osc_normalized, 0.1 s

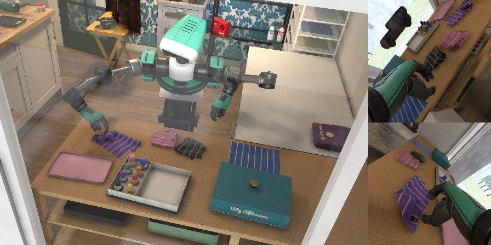R 668 -343 882, 4 18 -98, 28 94 19, 50, tips 15 14 124, 23 80 125, 7 79 125, -10 40 66, -22 39 59. L 491 228 921, 0 0 -100, -86 51 0, 19, tips 15 -30 124, 23 -63 125, 6 -64 125, -10 -40 66, -21 -39 59. Base. Camera 2040 152 1993, -81 -5 -59, -11 99 7

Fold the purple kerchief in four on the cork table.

[0.033, 0.052, -0.008, -0.030, 0.008, -0.017, -0.05, 0.000, 0.000, 0.000, 0.000, 0.000, 0.000, 0.000, 0.000, 0.000, 0.000, 0.000, 0.000, 0.000, 0.000, 0.000, 0.000, 0.000, 0.000, 0.000, 0.000, 0.000, 0.61, 0.000, 0.000, 0.000, 0.000, 0.000, 0.000, 0.000, 0.000, 0.000, 0.000, 0.000, 0.000, 0.000, 0.000, 0.000, 0.000, 0.000, 0.000]
